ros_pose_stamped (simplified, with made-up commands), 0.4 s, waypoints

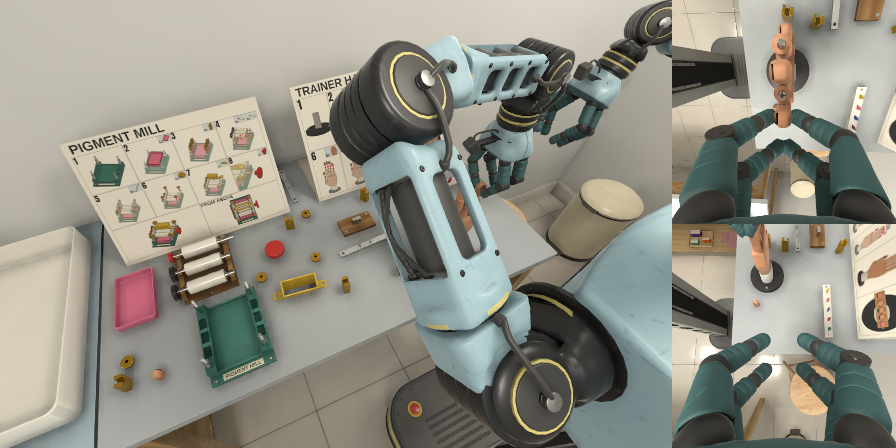R 404 -243 237, 1 50 -87, 100 -2 0, 26, tips 18 -21 131, 19 21 131, -19 21 131, -19 -21 131. L 355 -42 218, -5 2 -100, 100 -4 -5, 11, tips 19 12 130, 19 -14 131, -19 -5 130, -19 5 130. Base. Camera 60 401 676, 57 -23 -79, -41 -91 -3
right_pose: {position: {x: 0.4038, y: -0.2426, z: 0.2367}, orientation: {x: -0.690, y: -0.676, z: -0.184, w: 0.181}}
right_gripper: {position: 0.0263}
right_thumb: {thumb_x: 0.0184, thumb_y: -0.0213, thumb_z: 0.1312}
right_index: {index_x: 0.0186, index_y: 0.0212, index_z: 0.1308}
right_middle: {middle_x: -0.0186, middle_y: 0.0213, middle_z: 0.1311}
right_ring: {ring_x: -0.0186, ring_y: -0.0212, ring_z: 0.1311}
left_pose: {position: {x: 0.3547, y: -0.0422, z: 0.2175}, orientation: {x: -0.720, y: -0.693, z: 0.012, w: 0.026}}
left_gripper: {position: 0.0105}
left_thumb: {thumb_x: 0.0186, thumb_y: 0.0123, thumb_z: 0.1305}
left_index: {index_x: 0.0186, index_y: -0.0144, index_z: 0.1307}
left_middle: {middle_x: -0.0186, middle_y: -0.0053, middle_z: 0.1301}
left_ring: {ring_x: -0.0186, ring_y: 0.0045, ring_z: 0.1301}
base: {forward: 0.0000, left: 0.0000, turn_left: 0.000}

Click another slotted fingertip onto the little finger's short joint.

right_pose: {position: {x: 0.4035, y: -0.2425, z: 0.2369}, orientation: {x: -0.690, y: -0.676, z: -0.184, w: 0.181}}
right_thumb: {thumb_x: 0.0184, thumb_y: -0.0212, thumb_z: 0.1314}
right_index: {index_x: 0.0186, index_y: 0.0213, index_z: 0.1308}
right_middle: {middle_x: -0.0186, middle_y: 0.0211, middle_z: 0.1312}
right_ring: {ring_x: -0.0186, ring_y: -0.0214, ring_z: 0.1312}
left_pose: {position: {x: 0.3547, y: -0.0422, z: 0.2120}, orientation: {x: -0.720, y: -0.693, z: 0.009, w: 0.022}}
left_gripper: {position: 0.0000}
left_thumb: {thumb_x: 0.0186, thumb_y: -0.0063, thumb_z: 0.1220}
left_index: {index_x: 0.0186, index_y: 0.0170, index_z: 0.1120}
left_middle: {middle_x: -0.0186, middle_y: 0.0213, middle_z: 0.1121}
left_ring: {ring_x: -0.0186, ring_y: -0.0229, ring_z: 0.1112}
base: {forward: 0.0001, left: -0.0001, turn_left: 0.000}
